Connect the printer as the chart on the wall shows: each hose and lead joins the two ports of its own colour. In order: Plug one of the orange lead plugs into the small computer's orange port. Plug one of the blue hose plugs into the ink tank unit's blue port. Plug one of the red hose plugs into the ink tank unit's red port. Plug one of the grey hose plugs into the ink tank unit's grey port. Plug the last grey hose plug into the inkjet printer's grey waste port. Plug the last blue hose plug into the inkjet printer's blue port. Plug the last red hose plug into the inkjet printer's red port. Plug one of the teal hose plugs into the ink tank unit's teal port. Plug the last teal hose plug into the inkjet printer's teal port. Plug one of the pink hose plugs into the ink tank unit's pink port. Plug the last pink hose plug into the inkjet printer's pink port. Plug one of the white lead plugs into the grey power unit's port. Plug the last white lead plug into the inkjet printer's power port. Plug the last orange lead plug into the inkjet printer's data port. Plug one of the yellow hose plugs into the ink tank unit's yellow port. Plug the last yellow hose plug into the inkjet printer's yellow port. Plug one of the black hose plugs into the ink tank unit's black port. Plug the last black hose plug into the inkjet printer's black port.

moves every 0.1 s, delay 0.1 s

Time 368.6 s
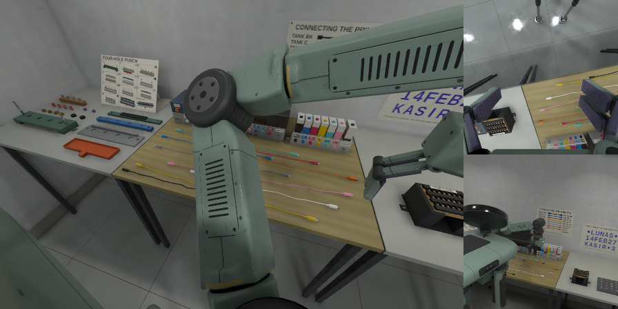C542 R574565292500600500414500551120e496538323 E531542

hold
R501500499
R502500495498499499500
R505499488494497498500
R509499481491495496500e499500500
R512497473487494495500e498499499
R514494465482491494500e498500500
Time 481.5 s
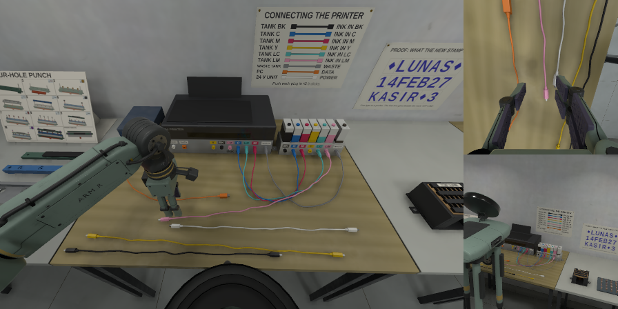C545 R459622322501600500504500400050e411572246 E500545

R484513494
hold
hold
hold
R500509500500500500467
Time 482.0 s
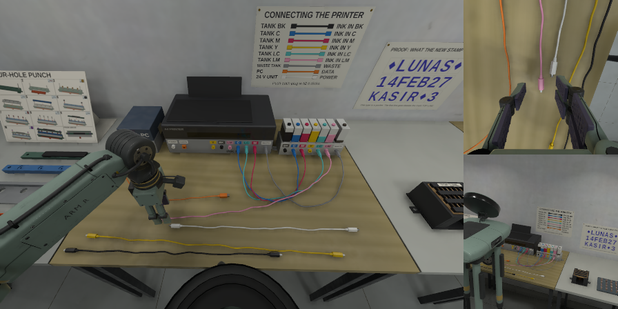C545 R451627319500600500511500401050e412574237 E500545

R501518501
R501522501
R501522501
R500517500
R500512500
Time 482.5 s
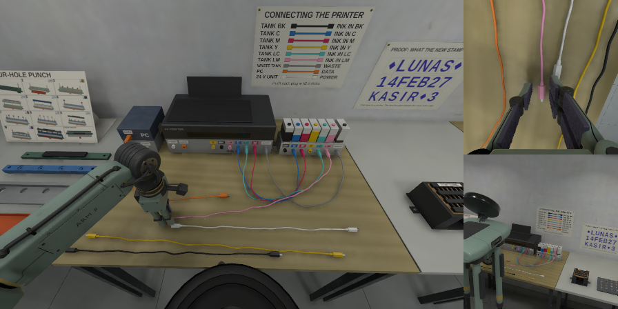C545 R451636319500600500511500401024e412579238 E500545

R500510499500500501480
hold
R499505501500500500500
hold
hold
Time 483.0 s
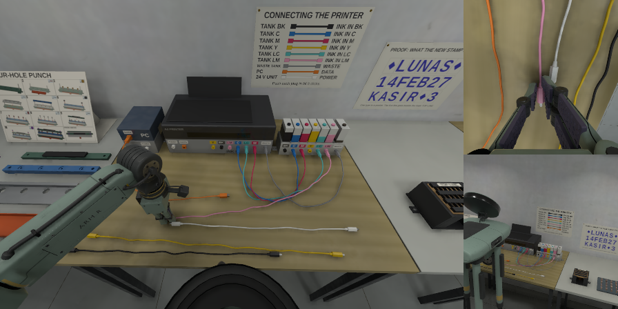C545 R451638319500600500511500401012e411580238 E500545

hold
hold
hold
hold
hold
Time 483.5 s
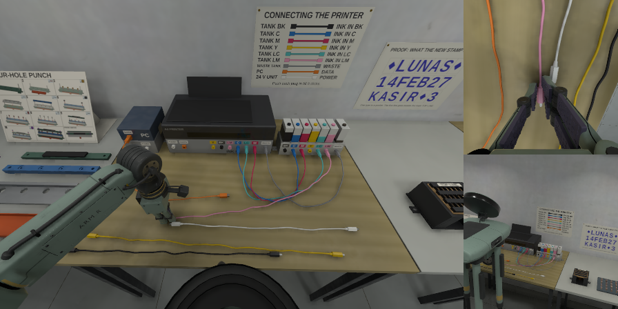C545 R451638319500600500510500401012e411580238 E500545

R499506500500500500510
R499505500500500500510
hold
hold
hold
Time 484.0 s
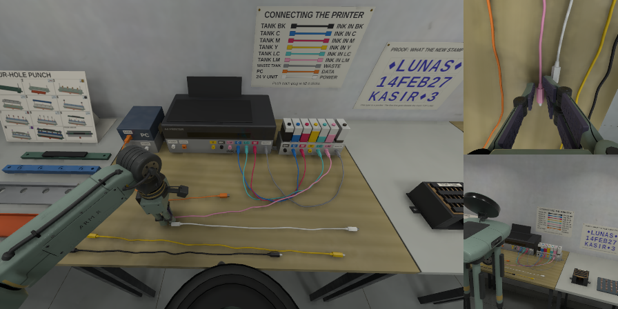C545 R451638319501600500511500401020e412581238 E500545

hold
hold
R500492500e500492501
R500480500500500500528
R500472500
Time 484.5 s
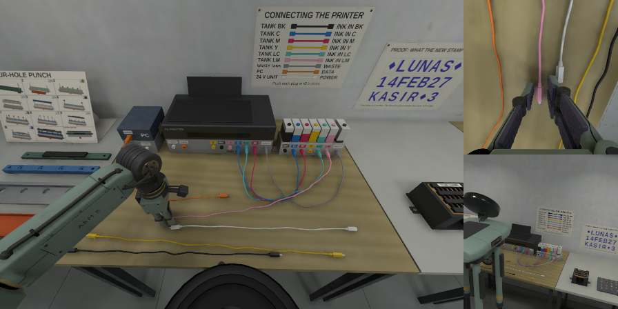C545 R451636319500600500511500401023e412580238 E500545

R500472500
R499483499
R499496499
hold
hold
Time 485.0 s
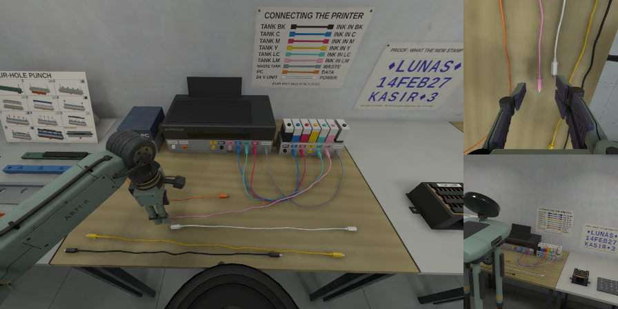C545 R451627319500600501511500401050e412575237 E500545

hold
hold
R500509501500500500467
R500518502
R501523502500501500500
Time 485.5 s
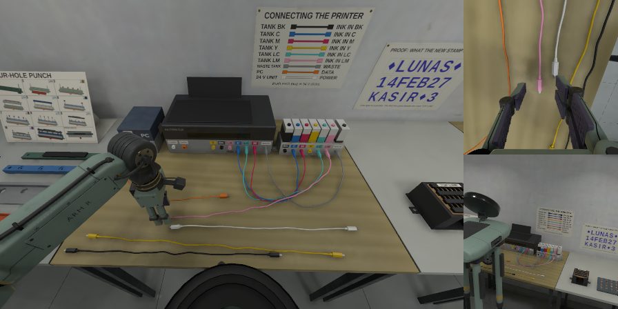C545 R451630319500600500511500401048e412576238 E500545

R501522501e500508502
R501517500e499505502
R500512500e499504501
R500506500
hold
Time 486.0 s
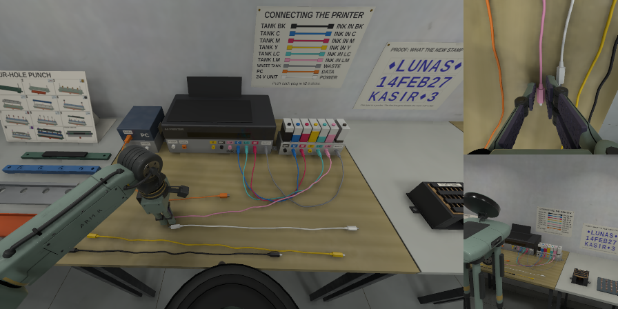C545 R451638320500600500510500400017e411580238 E500545

R500502500500500500483
hold
hold
hold
hold
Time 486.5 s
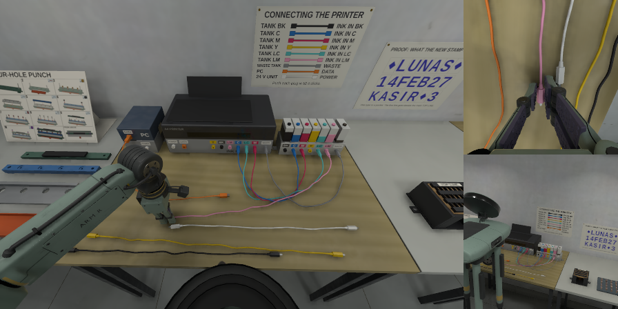C545 R451638320500600500510500400012e411579238 E500545

hold
hold
hold
hold
hold
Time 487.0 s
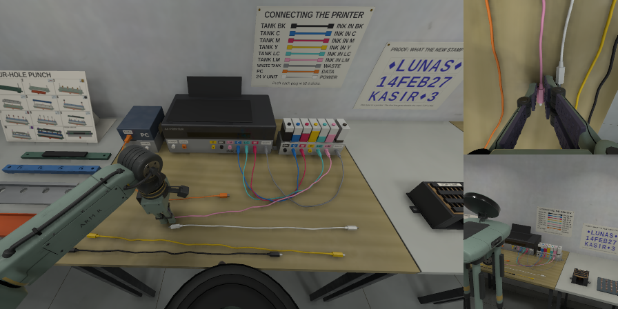C545 R451638320500600500510500400011e411579238 E500545

hold
R500486501500502500500
R503470504500506500500
R512462514500517500500
R522463526499528500500
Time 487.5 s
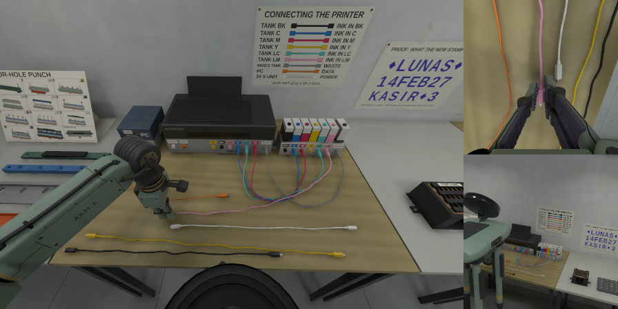C545 R452632320500600501506501400011e412577239 E500545

R529475534499534500500e501485551
R531488537500535500500e505492554
R532495537501536500500e508499553
R530498535501536500500e511500549
R530498535501537500500
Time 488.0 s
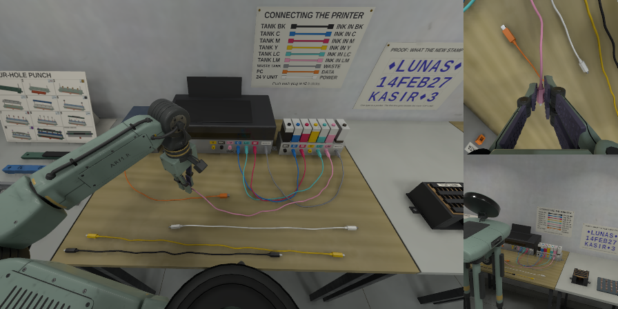C545 R466621337500600500448499415011e413571266 E500545

R530498535501536499500
R532498537500537499500
R532498538500536500500e522499545
R535498542501535500500e527497547
R536500544501531500500e531500546
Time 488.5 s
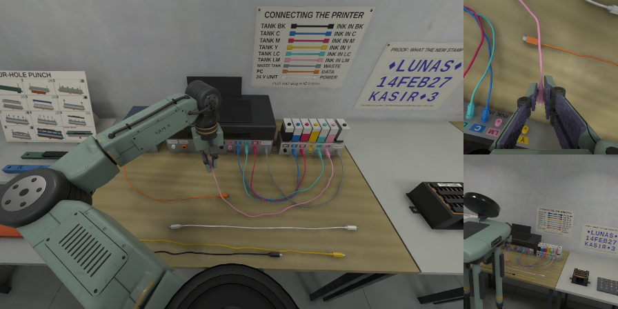C545 R485620360500600499403500474011e423572292 E500545

R532510543501521500500e531504541
R526519541501511500500e529508534
R515522530e519509521
R506519517502501500500
R500511507
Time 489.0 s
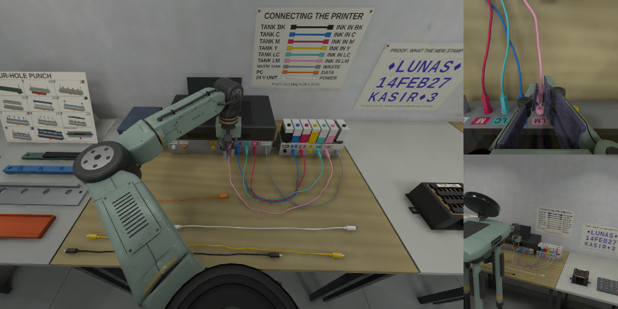C545 R498628379500600499400500502011e439575312 E500545

hold
hold
hold
R500500501500498500500
R501500503500497500500
R501500505
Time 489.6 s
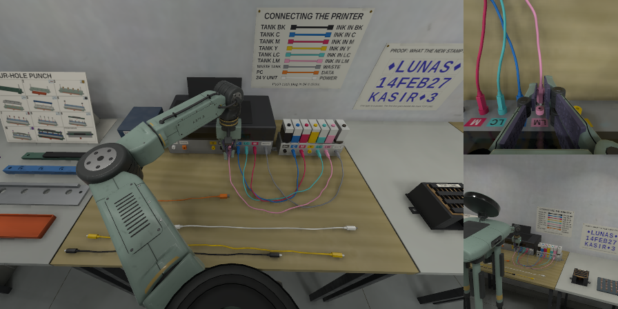C545 R499630381500600500400500502011e439577313 E500545

R500500506500499500500
R499500506
R499500507
R499500509
R499500510
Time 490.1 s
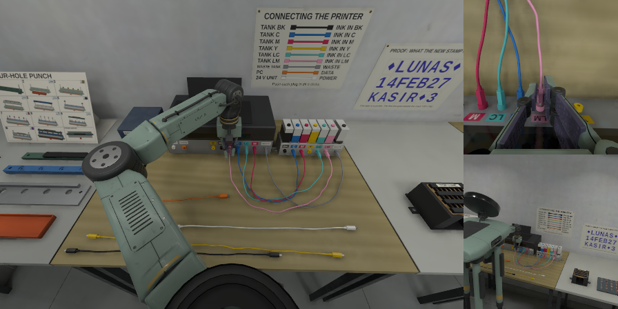C545 R499630383500600499400500499011e441577315 E500545

R499500509
R499500505
R499500502
R499500499
R499500498
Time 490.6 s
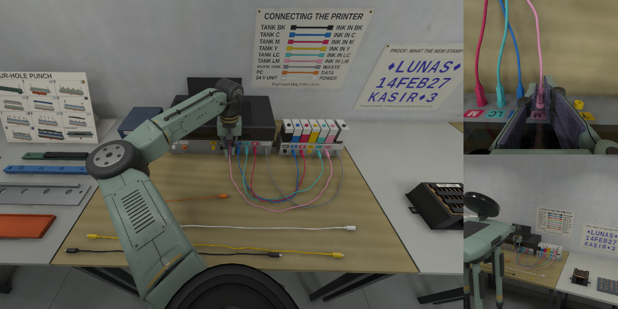C545 R499630384500600499400500499011e442577315 E500545

hold
hold
R499499500
R499499500499500500511
hold
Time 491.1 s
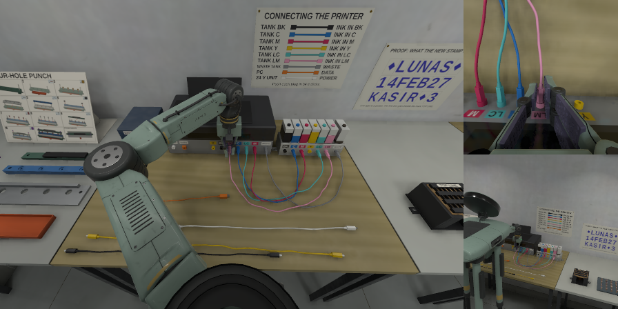C545 R499630384500600500400500499012e441577315 E500545

R500500500
hold
hold
hold
R500489500
R499479497500499500528e499487498
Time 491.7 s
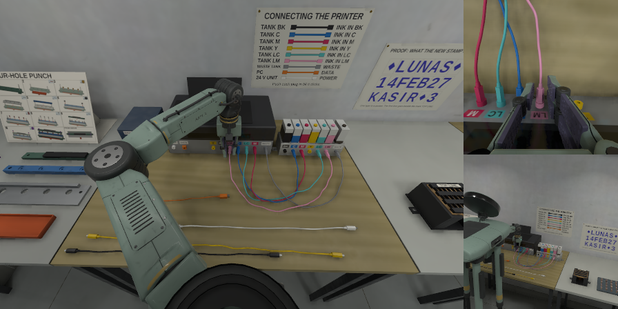C545 R499630384500600500400500499022e441577315 E500545

R492476481500497500500e487485487
R484480462500494500500e474489473
R476488451500483500500
R471498446500472500500
R469502445499464500500e465501450
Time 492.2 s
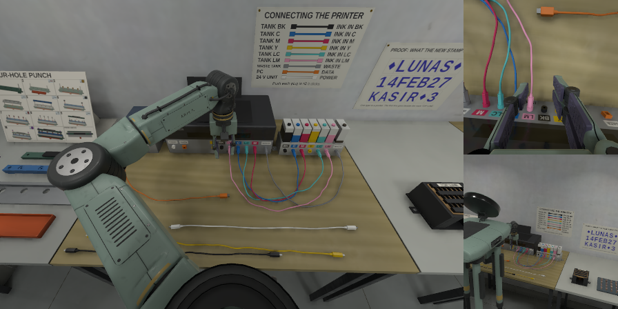C545 R493619371500600501401500486046e432571305 E500545

R470503448499461499500e470500449
R473503453499461499500e476499451
R474503454498462500500e479498450
R473503452498461500500e481498445
R472503451499460500500e485500442
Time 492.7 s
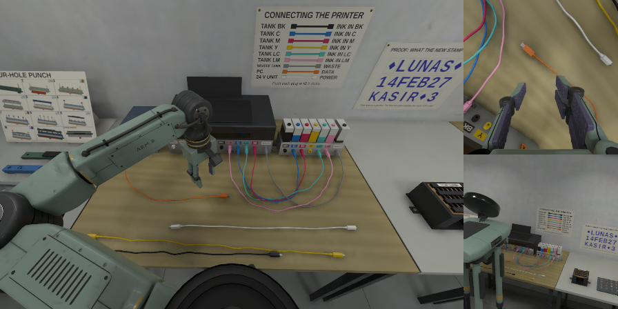C545 R479620346500600501428501431050e416571277 E500545

R470505448499461500500e488500433
R470507447499464499500
R477513458499474499500
R484519470499483500500
R492515485499492500500
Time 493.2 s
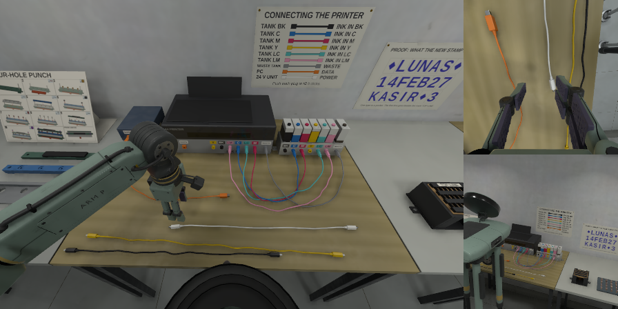C545 R463623317501600501491501400050e411573243 E500545

hold
hold
hold
R500509499500496501467
R500518498500493500500
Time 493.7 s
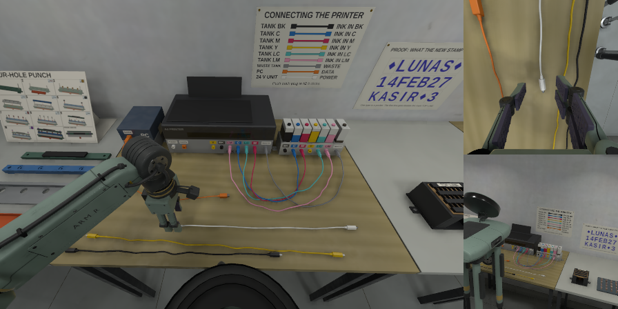C545 R461627313501600500498500400050e412575237 E500545

R500522499500493500500
R500521499500494500500
R500517499500496500500
R500512500e500501500
R500506500e500499499
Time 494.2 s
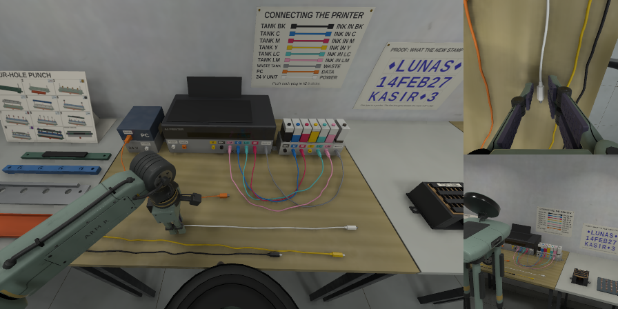C545 R461638313500600500509500400020e412580237 E500545

hold
hold
R500502500500500500483
hold
hold
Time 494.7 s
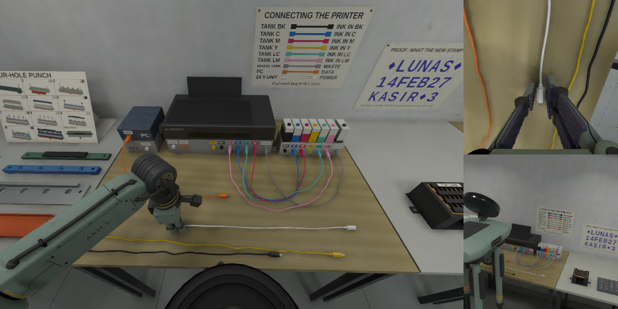C545 R461639313500600500510500400017e412579237 E500545

hold
hold
hold
hold
hold
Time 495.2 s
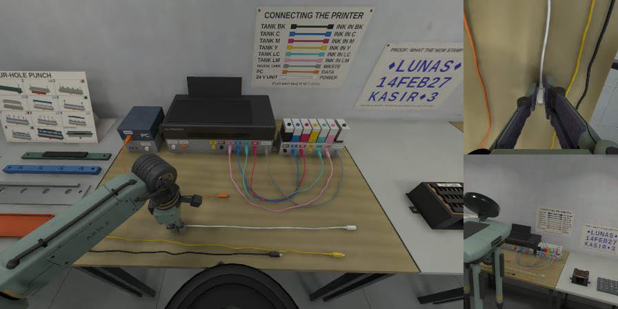C545 R461639313500600500510500400011e412579237 E500545

hold
hold
R499486501500502500500
R497470505500506500500
R487463517500516500500
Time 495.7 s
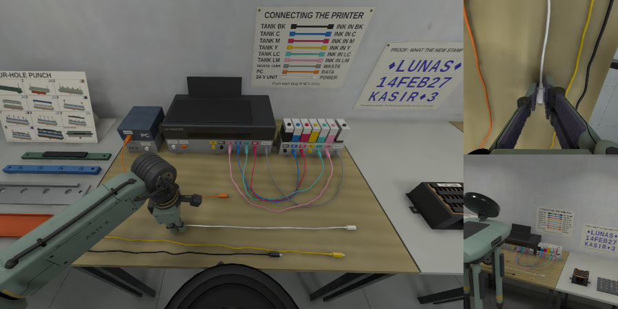C545 R461636313500600500509500400011e412578237 E500545

R477464530500526500500
R470477539499532500500
R467491544500536500500e499500529
R467499544501537500500e500503528
R467500543501538501500e501501528
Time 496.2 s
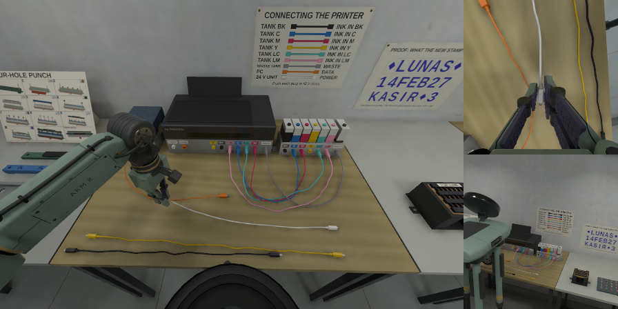C545 R448622329501600499462500408011e411574248 E500545

R468500542501538501500
R468500542501537501500
R467500543501537501500
R466500545501538501500e507498535
R464501548501536501500e510495539
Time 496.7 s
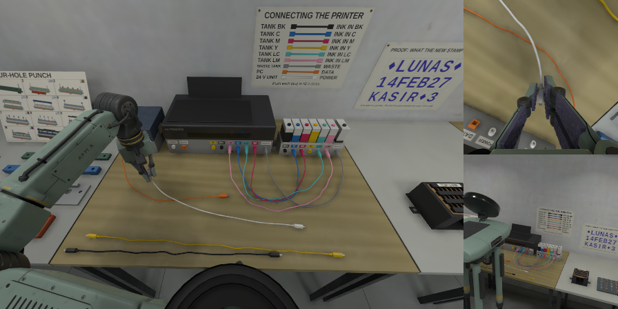C545 R430622352501600499411501454011e413576265 E500545

R463503550501531501500e514497543
R467511549501521501500e517502544
R474519545501512502500e518506542
R485522532502505502500e514508531
R494521519e508509517
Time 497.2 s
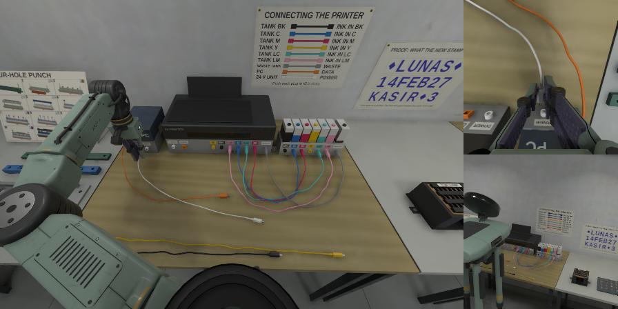C545 R413627377501600499400501500011e421576288 E500545

R498513509
hold
hold
hold
R502500502499499500500
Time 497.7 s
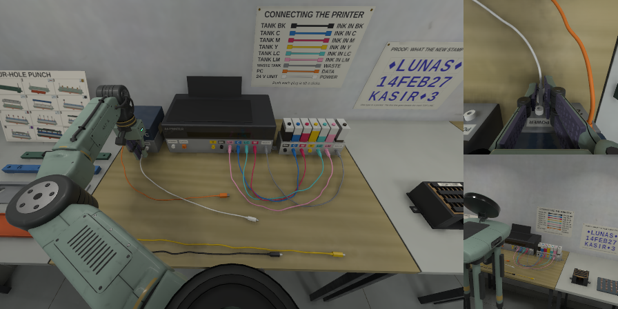C545 R411632382500600501400500501011e423577292 E500545

R503500504499498500500
R502500505500499500500
R500500506
R500500507
R501500508
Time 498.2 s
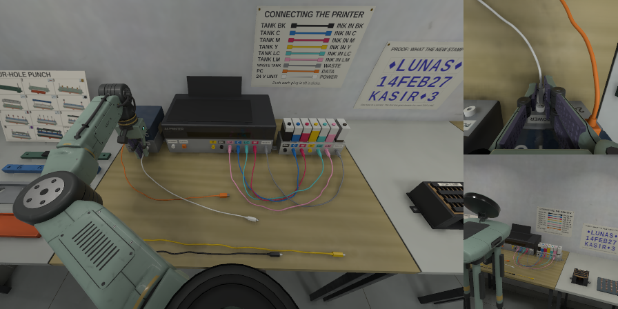C545 R412632384500600500400500500011e425577295 E500545

R501500509
R501501510
R501501509
hold
R501500502
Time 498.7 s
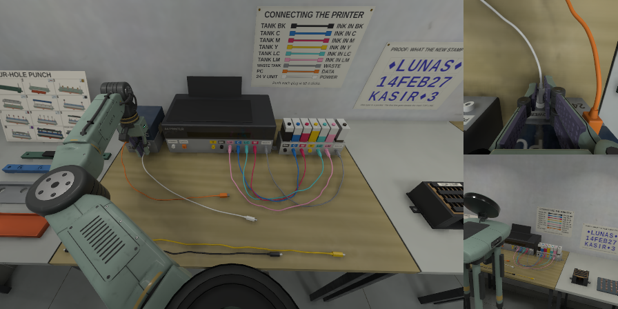C545 R412632386500600499400500500011e426577298 E500545

R501500499
hold
R501500499
hold
hold
R501500500
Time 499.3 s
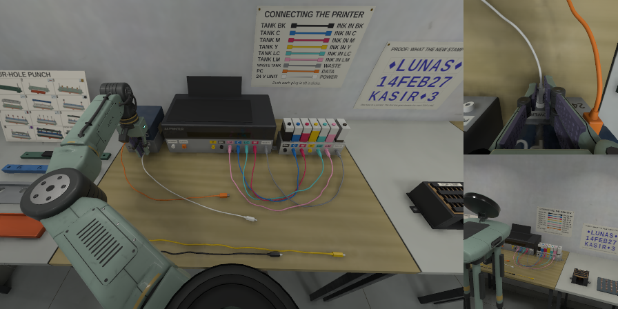C545 R412632386500600500400500499011e426578296 E500545

R501500501500500500511
hold
hold
hold
hold
hold
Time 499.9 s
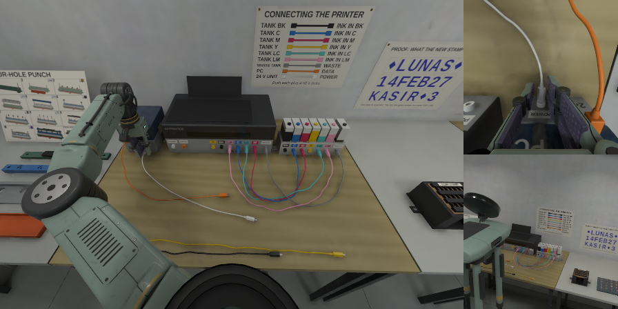C545 R412632386500600500400500499022e426578297 E500545

R500490500
R502479498500500500528
R511474487500501500500e492486486
R523478474500504500500e484488472
R536487467500510499500e482496468
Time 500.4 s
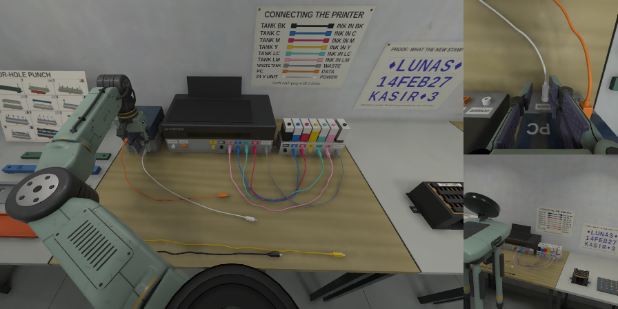C545 R416624382499600500400499501032e424574294 E500545

R547495466499517499500e486500472
R550500468499523499500
R552500467499527499500
R553500467499530499500
R552501468499531499500e496502489
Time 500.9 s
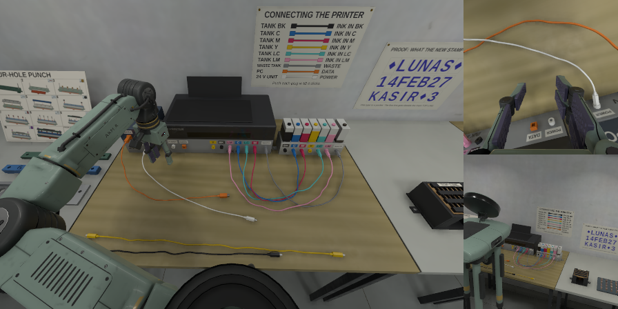C545 R441621364499600501408499539050e417574279 E500545

R552501467499533499500e497501492
R552501467499534499500e499503497
R552501468499535499500e500498500
R552501469499535499500e502486503
R553500468499535499500e503487507
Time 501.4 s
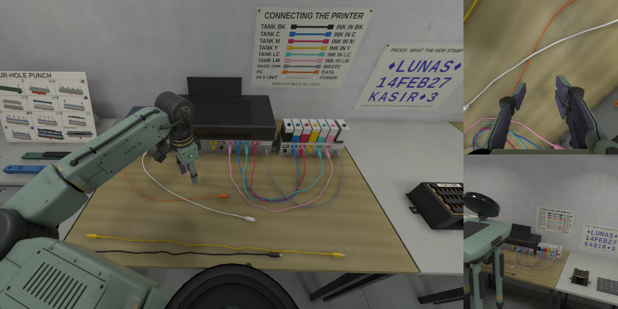C545 R470622347499600501448499586050e416575275 E500545

R552501467499533499500e505497513
R553501467499532499500e507500519
R552501468499529499500
R552502468499526499500
R550505469500523499500
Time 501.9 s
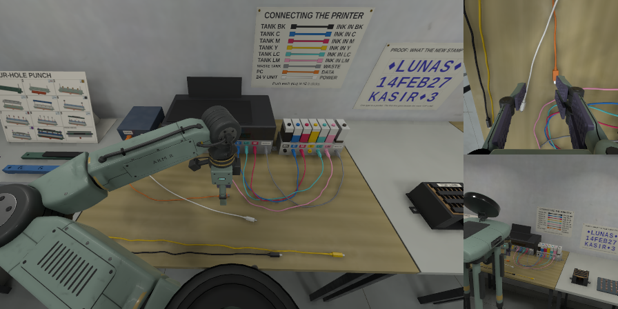C545 R498622329499600500504500600050e419571284 E500545

R538512476500516499500
R526517484499510499500e512504520
R513512492e506504510
Re501502502
R501500500
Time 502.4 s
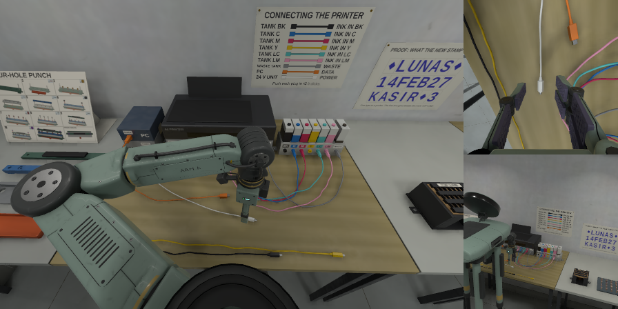C545 R513627320500600500526500597050e426573296 E500545

hold
R500502500500500500467
R501509500500501500500
R502517500
R502521500
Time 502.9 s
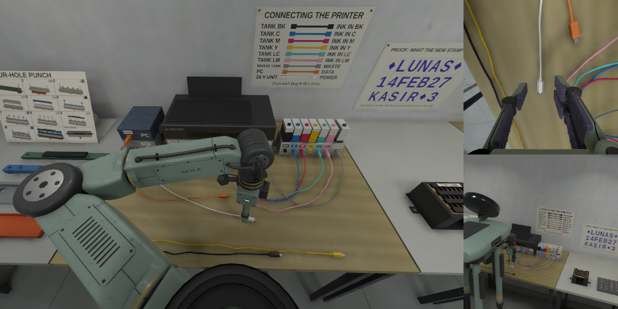C545 R513630320500600500526500596042e426574297 E500545

R501522500
R501517500
R500512500
R500506500
hold
